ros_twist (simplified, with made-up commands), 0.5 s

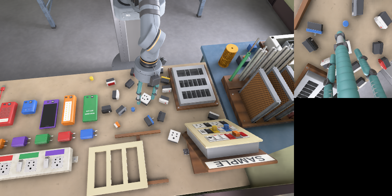R 673 5 70, 13 -11 -99, -18 -98 8, 66. Base. Camera 1080 -36 773, -49 7 -87, 13 99 1

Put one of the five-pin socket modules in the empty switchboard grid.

twist: {linear: {x: 0.002, y: -0.002, z: -0.069}, angular: {x: 0.00, y: 0.00, z: 0.00}}
gripper: {position: 0.066}
cmd_vel: {linear: {x: 0.000, y: 0.000}, angular: {z: 0.000}}
